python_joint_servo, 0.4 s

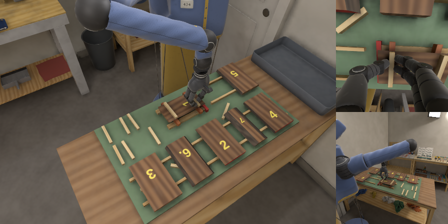R joints 109 26 -115 128 -68 4 -105, 567 -64 83, 0 -1 -100, 41 -91 1, 10, tips 0 -18 176, 15 15 178, -15 15 178. Torso joints 706. Base. Camera 1326 -326 1032, -59 9 -80, 14 99 1
arm.servo_j([1.905, 0.459, -2.004, 2.234, -1.181, 0.064, -1.840])
arm.gripper.move(0.010)
arm.move_thumb(0.000, -0.018, 0.176)
arm.move_index(0.015, 0.015, 0.178)
arm.move_middle(-0.015, 0.015, 0.178)
torso.move(0.706)
base.move(0.000, 0.000, 0.000)

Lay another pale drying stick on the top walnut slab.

arm.servo_j([1.913, 0.461, -1.997, 2.236, -1.185, 0.076, -1.833])
arm.gripper.move(0.033)
arm.move_thumb(0.000, -0.032, 0.176)
arm.move_index(0.015, 0.029, 0.178)
arm.move_middle(-0.015, 0.030, 0.178)
base.move(0.000, 0.000, -0.001)
